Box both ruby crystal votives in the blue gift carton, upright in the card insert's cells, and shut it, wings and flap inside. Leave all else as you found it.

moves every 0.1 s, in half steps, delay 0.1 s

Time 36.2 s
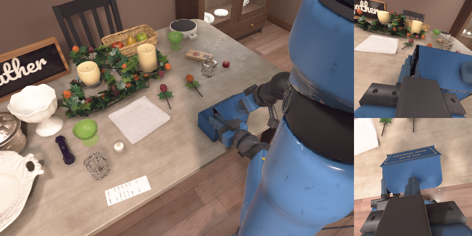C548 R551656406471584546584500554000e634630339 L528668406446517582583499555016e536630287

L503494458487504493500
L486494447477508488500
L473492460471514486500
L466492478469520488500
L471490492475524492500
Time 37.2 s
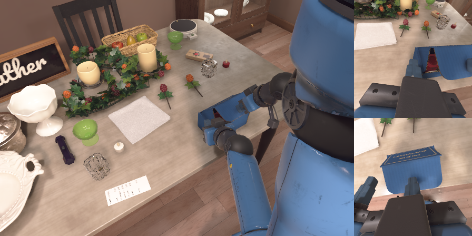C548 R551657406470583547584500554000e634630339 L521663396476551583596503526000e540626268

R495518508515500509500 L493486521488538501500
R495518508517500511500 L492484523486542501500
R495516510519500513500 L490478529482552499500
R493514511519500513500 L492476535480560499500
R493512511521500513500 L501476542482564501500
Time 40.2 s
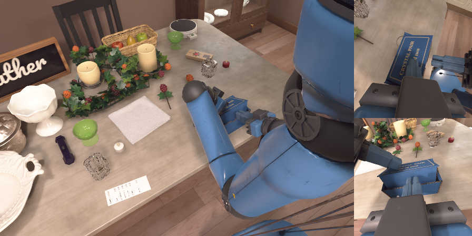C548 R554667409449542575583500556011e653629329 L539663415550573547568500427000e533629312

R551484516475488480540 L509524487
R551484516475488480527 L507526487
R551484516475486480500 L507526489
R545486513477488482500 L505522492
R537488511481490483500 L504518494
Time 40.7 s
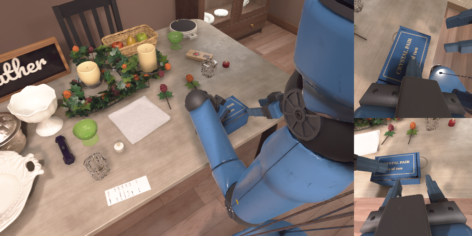C548 R569662414452567556575500566060e652628322 L541669412550573547568500427000e535629308

R523494506487494489500 L504514496
R508498503 L502510498
L502506498
hold
hold
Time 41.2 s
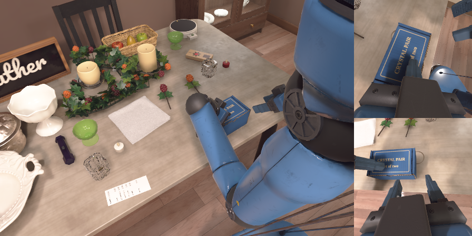C548 R573661415454574549573500568060e648629323 L541672412550573547568500427000e535629308

L502490498500498500500
L500474494498496500540
L489460481496488502540
L473454462496480504540
L462458449494476504540
L456464441492472505540
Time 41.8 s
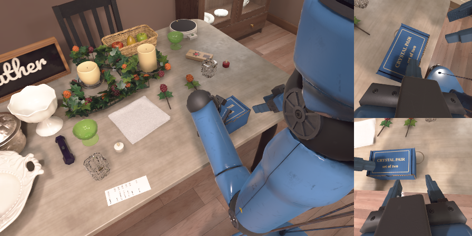C548 R573661415454574549573500568060e648629323 L539664407545575549574500433000e536630302

L454470441490470505540
L458474445492472505533
L469480458494480504500
L478486473496488504500
L489492487498494502500
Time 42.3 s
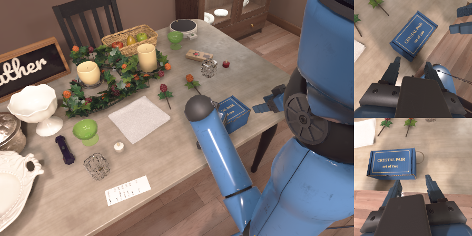C548 R573661415454574549573500568060e648629323 L527656392528580553589499454061e541630289

L498498496498498500500
hold
hold
hold
hold
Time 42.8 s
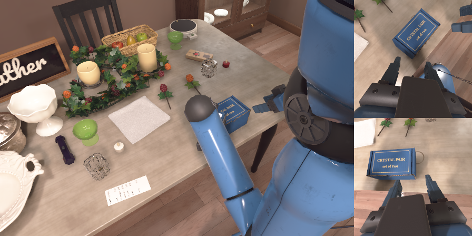C548 R573661415454574549573500568060e648629323 L526655390526581553590500456061e541630289

hold
hold
hold
hold
hold
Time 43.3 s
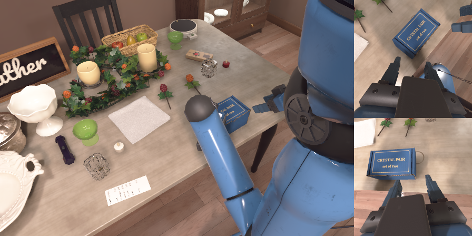C548 R573661415454574549573500568060e648629323 L526655390526581553590500456061e541630289

hold
hold
hold
hold
hold
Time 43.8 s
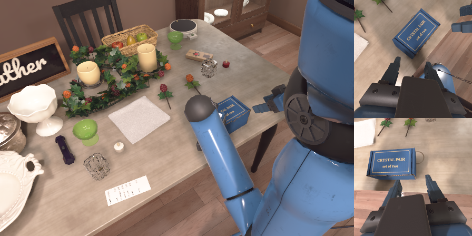C548 R573661415454574549573500568060e648629323 L526655390526581553590500456061e541630289

done
